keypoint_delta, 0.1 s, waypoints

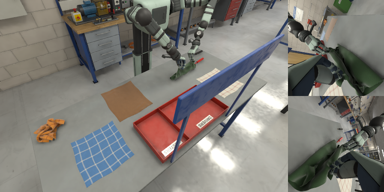R 277 674 952, 20 96 -21, 72 0 70, 0, tips 11 35 105, 19 45 106, 2 45 106, -11 38 102. L 388 672 1062, 20 96 -20, 70 0 71, 0, tips 11 -34 104, 18 -40 105, 5 -42 106, -11 -38 102. Base. Camera 770, -1 72 69, 100 1 0

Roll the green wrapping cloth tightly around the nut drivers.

R491504514504499496504499496t505530484i497481491m502490495r500501500 L485504514505499495505499495t506474486i498517491m499510494r500500500
